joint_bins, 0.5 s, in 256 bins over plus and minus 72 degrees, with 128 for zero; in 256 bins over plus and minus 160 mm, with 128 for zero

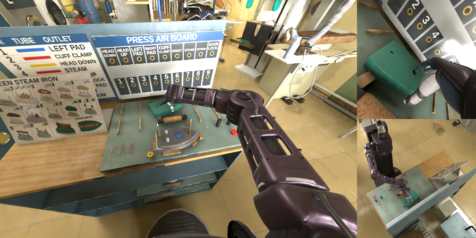R joints 86 17 -100 72 -132 54 -124, 661 -17 70, 15 -10 -98, 96 25 12, 81, tips 12 -1 104, 18 74 105, 3 127 88, -11 92 101, -31 101 74. Torso joints 731. Base. Head -6 47. Camera 131 -10 522, 68 -7 -73, -10 -99 0

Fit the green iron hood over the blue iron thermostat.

126 128 127 127 126 126 129 255 128 129 128 128 129 128 128 128 128 128 128 128 128 128 128 128 128 128 128 128 128
